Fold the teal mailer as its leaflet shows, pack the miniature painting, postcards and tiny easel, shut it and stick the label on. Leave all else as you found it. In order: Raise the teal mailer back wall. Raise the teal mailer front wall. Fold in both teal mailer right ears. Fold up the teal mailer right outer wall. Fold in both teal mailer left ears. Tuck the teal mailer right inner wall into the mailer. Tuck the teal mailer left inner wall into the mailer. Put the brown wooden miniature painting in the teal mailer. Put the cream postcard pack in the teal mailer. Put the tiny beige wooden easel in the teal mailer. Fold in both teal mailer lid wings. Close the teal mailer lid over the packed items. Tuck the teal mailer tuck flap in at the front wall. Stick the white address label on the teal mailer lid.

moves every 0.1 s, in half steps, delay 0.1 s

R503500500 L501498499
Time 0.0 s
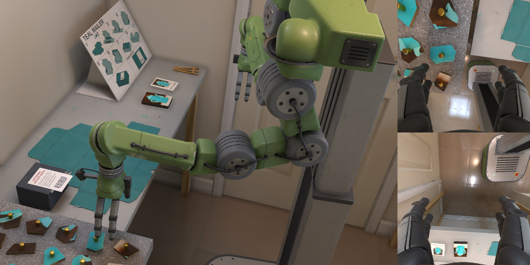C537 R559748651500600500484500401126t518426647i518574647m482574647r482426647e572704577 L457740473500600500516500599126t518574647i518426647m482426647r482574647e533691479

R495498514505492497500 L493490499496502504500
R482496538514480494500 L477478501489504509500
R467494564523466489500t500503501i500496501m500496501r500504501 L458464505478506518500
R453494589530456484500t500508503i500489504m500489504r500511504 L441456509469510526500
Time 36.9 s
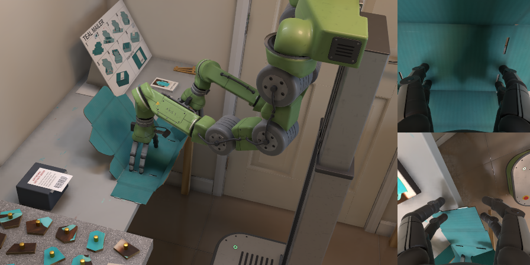C537 R503782639468594508576531442069t518457647i518542647m482542647r482458647e593738608 L469780579499600501472500404126t518574646i518426647m482426647r482574647e533719535

R477502506502500516500t500499500 L509524493t501498501
R481498505499500513500
R488496503495500512500t500501500i500500499m500500499r500499500 Lt500497502
R497488505486500510500t500501500i500499500 Li500501501r500498501
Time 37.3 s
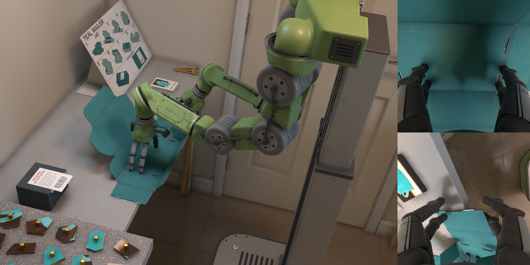C537 R500782640457590508571539442070t518457647i518543647m482544647r482458647e597738607 L469780579499600500472500404126t519575646i518426646m482426646r482574646e533718535

R502480506477502508500t500502500i500498500m500500499r500502500
R504478505471504508500t500504500i500493500m500493500r500507500 Lt500497501
R505478503469506507500t500510499i500485498m500484499r500516498 Lm500503502r500498501
R507480502466510503500t500518497i500474495m500471496r500528495
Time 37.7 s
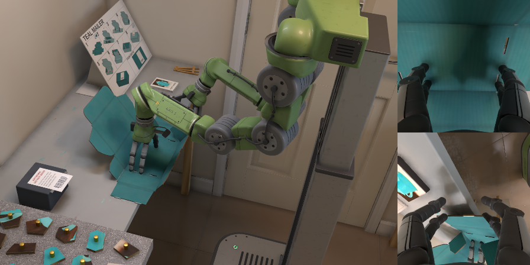C537 R500779641451587494568533434062t518460647i518539647m482544646r482459647e596738606 L469780579500600500472500404126t518574647i518426646m482426646r482574646e533718535

R506482500465512501500t500517496i500476494m500472494r500526493
R504480499465514500500t500495501i500509502m500503501r500491502 Lr500498501
R502482493463516496500t500492502i500514504m500510503r500486504 Lm500504501
R503484489465516493500t500491502i500516503m500517504r500483504
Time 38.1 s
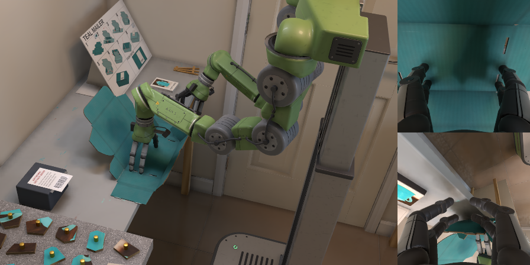C537 R502774640449582476560515422037t518471645i518524645m482526645r482476645e593737607 L469780579499600500472500404126t518574647i518426647m482425647r482574646e533718535

R503486482466516491500t500500501i500504501m500508502r500496501
R503486481468516488500
R500486479467516486500t500502500i500497500m500499500r500503500e485502513
R498488478469516484500t500502500m500495499e485502513 Lm500504502
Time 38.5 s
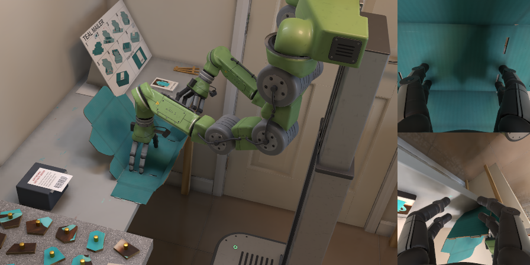C537 R502771636451578462550490414050t518468647i518533647m482537648r482467647e590737609 L469780579499600500472500404126t518574647i518426647m482426646r482574646e533718535

R497490476470516481500t500504500i500495500r500504500e487498512
R494488472471516479500m500494499e487496512 Lt501497501r500498502
R494490471473518478500t500505500i500495500m500495500r500505500
R493494469475518476500m500495500
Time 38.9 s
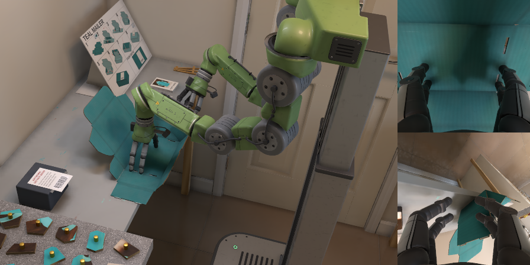C537 R502769631456575451536465413041t518471647i518528647m482531646r482471647e587737612 L469780579499600500472500404126t519574647i518426647m482426647r482575647e533718535

R493496467477516475500t500505500i500495500m500495500r500505500 Lr500497501
R491498467477516475500i500497500m500495500 Lt500497501
R488500466476516473500t500504499i500494499m500495499r500506499
R486502464478514473500t500514495i500480493m500481493r500520493
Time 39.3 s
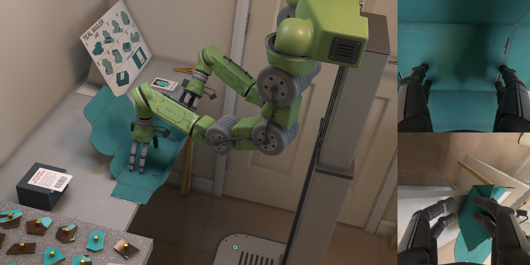C537 R501768624463573443517445418031t518477647i518524647m482524646r482476647e584735613 L469780579499600500472500404126t519574646i518426647m482426647r482574647e533719535

R483504463480514472500t500519493i500473489m500474490r500527489 Li500502501
R483506461484514471500t500525489i500466483m500467484r500534483
R483508463488514472500t500517493i500478489m500479490r500522489 Lr500497500
R484512465493514475500t500490506i500515508m500515508r500487507 Lm500505501
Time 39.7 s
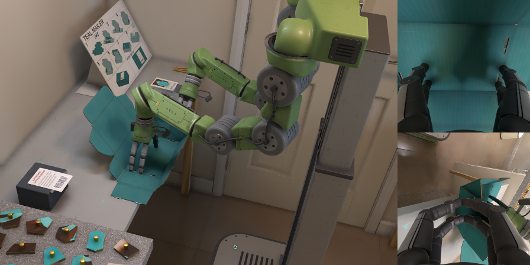C537 R497769616472572436495433426000t518492641i518502639m482505640r482495640e580734615 L469780579499600500472500404126t519574646i518426647m482426647r482574647e533719535

R483514467498512478500t500489505i500517508m500519509r500486507
R485514469504506484500t500489504m500521508 Lr500497501
R488512470512502490500t500495501i500508502m500516504r500493502
R488510470520502490500m500513503 Lm500504502
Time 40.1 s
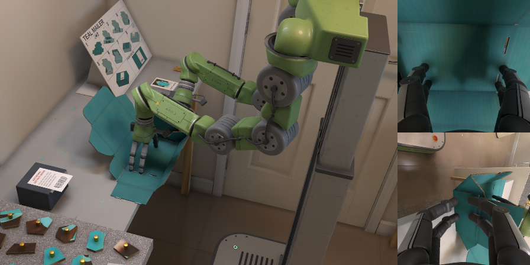C537 R494772609479576439480436426020t518481647i518517646m482518647r482482647e577734615 L469780579500600500472500404126t519575646i518426647m482426646r482574646e533718535

R488508472526502491500 Lt500496502
R489506474527500492500t500501500m500510503r500501500
R492506479521500494500r500501500 Lm500504502r500497502
R494510485513500496500i500504502
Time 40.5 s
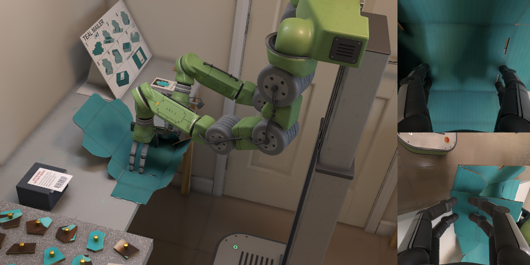C537 R493773606482586453476450417017t518482647i518515645m482516646r482482647e576733614 L469780579499600500472500404126t518575646i518426647m482427647r482574646e533718535

Ri500506503
Ri500507503m500514504 Lt501495502r500496502
Ri500508503m500515504
Ri500509503 Li500501500m500503501
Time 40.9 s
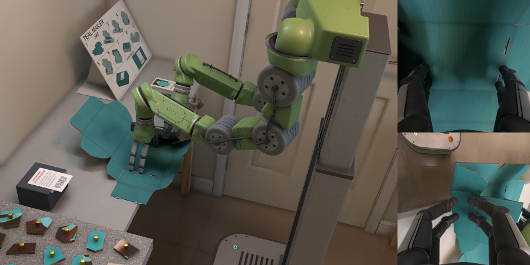C537 R493773605483588456476453415016t518482647i518514645m482516646r482482647e576733613 L469780579499600501472500404126t518575647i518427647m482427647r482574647e533719535

Rm500515504
R501506502490500503500i500510504
R503500518475498507500i500510504m500516505 Lr500496501
R508488535471498508500i500509503 Li500501501m500503501
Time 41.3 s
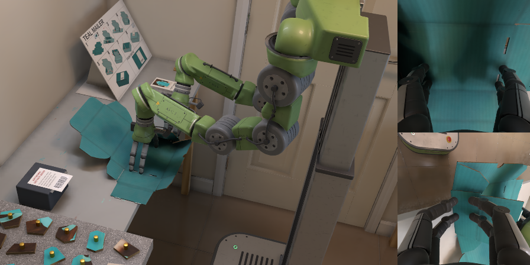C537 R493773606482585451477448418020t518482647i518518647m482520647r482482647e576733613 L469780579499600500472500404126t518575647i518426646m482426647r482574647e533719535

R512478551476498505500 Li500501501
R516474558487500499500t500499500i500497499m500504500r500499500
R517472560495500495500i500494498m500500499
R518472564500502492500t500498500i500496498m500498498r500498500 L509516495
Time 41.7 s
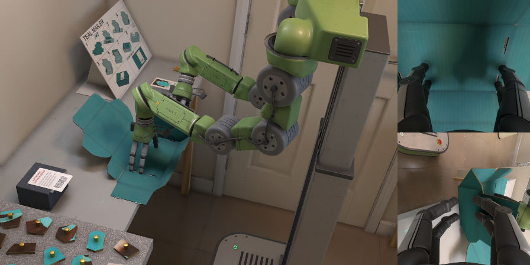C537 R496768617480577439478436427025t518482647i518523648m482530650r482482647e575732617 L469780579499600500472500404126t519574647i518425646m482426646r482573647e533718535

R516474566508504492500t500499500i500497499m500491498r500499500 L509500495i500502501
R513472561516504491500t500497500i500502500m500494498r500496500 L509486493502502499500t500497501m500504502
R511466547520504490500t500499500i500501500m500493498r500499500 L506474492
R506450529528504494500t500494500i500506500m500502499r500494500 L503468481506510500500t500498499i500503500m500502500r500499500
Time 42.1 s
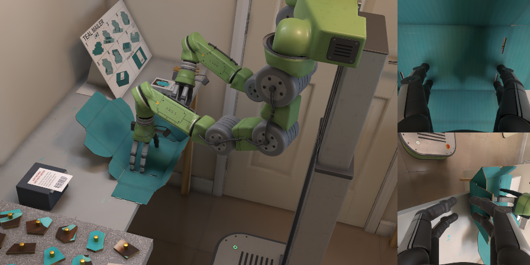C537 R499762631484582445472443423025t518479647i518520647m482524648r482479647e571727622 L470779578500600500471500404126t519571648i518427647m482429648r482571648e533718534

R496430514534500501500t500496500i500503500m500501499r500497500 L501472460512522497500t500488503i500522506m500520505r500479505
R488432501532498503500t500495500i500505500m500504500r500495500 L499480444518532497500t500501499i500501499m500499499r500500499
R486450494525496501500t500496500i500504500m500504500r500496500 L495486437520538498500t500499498i500501498m500500498r500500498
R480468479518496499500t500496500i500505500m500505500r500495500 L492490436520540498500t500497497i500500496m500500496r500501496
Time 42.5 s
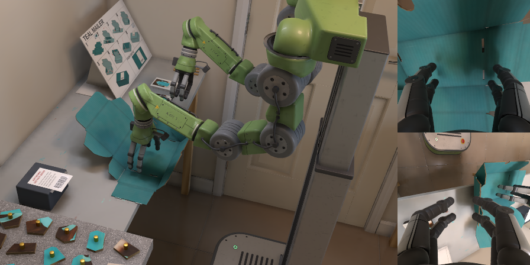C537 R497749635483592464472461412035t518474647i518525647m482525647r482475647e570721621 L470773570502599510454510412114t519566649i518437650m482437650r482563650e536719529

R470476459514496498500t500495500i500505500m500505500r500495500 L493492438520538498500t500491499i500507498m500506498r500494498
R460476432512498499500i500505500m500505500r500495500 L490496443519538501500t500489500i500510499m500509499r500491499
R454476409512498499500t500496500m500504500 L485498446516538506500t500494501i500505501m500505501r500495501
R455486398513498496500t500496500i500505500m500504500r500496500 L476498451514538506500t500488501i500518502m500518502r500482502
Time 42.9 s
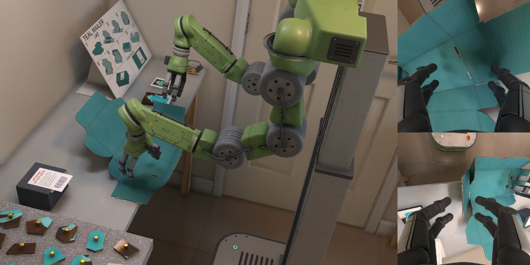C537 R490744624485596474473471408046t518469647i518530647m482531647r482469647e566717618 L467772557507597524431522431098t519557647i518443647m482442647r482558647e537720522

R463502398515498496500t500496500m500504500r500496500 L467498455512538507500t500504500i500502500m500501500r500498500
R470524400517500493500t500496500i500505500m500505500r500495500 L457498458513538509500t500501499i500505499m500504499r500495499
R472544400516500491500t500496500 L451500460511536509500t500497499i500505498m500504498r500495498
R476560415514500492500t500496500i500505500m500505500r500495500 L447506465511536511500t500489499i500509499m500508499r500491499
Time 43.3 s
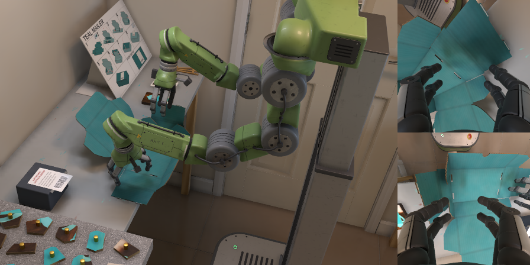C537 R482747602491599487473485405055t518464647i518535647m482535647r482465647e558717611 L459771548509594532413523457090t519556647i518450647m482449648r482550647e531720519

R483570440512500492500t500496500 L443510474510540514500t500488500i500511500m500510500r500489500
R492578465512500492500t500496500i500505500m500505500r500495500 L444514486509542516500t500490500i500512500m500512500r500488500
R497586480510500493500t500497500m500503500 L447516502509544518500t500493500i500505500m500512500r500495500
R499586490507500494500t500496500i500505500m500505500r500495500 L458518514509544518500t500494500i500505500m500512500r500493500
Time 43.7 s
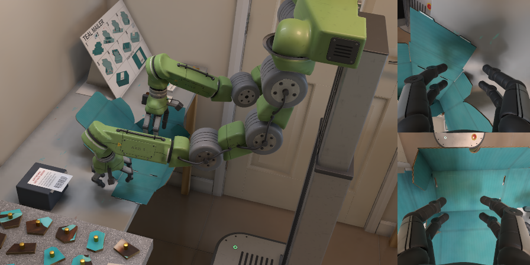C537 R478763590498600498472497404065t518459647i518540647m482540647r482460647e553721604 L447774543511593536402517487063t519542647i518463647m482461647r482537647e519718517

R501578498503500497500t500491500i500510500m500510500r500490500 L471518523507542519500t500492500i500506500m500505500r500494500
R502566501t500486500i500514500m500514500r500486500 L486514525505538517500t500488500i500510500m500506500r500489500
R504556501t500483500i500517500m500517500r500483500 L501508525504534515500t500488500i500505500m500506500r500494500
R505538503t500482499i500518499m500518499r500482499 L516502520505526511500t500495500i500505500r500495500
